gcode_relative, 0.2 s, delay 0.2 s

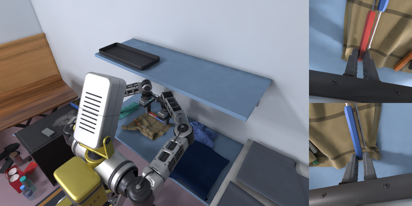R 522 19 36, 0 0 -100, 100 -1 0, 12. L 537 188 35, 0 0 -100, -100 1 0, 12. Base. Camera -152 -477 873, 59 51 -63, 64 -76 -3

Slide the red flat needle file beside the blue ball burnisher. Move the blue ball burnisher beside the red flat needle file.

T1 G91 G1 X0.0 Y0.0 Z-6.9 A0.0 B0.0 C0.0 S0.0
T2 G91 G1 X1.1 Y0.7 Z-5.9 A0.0 B0.0 C0.0 S0.0
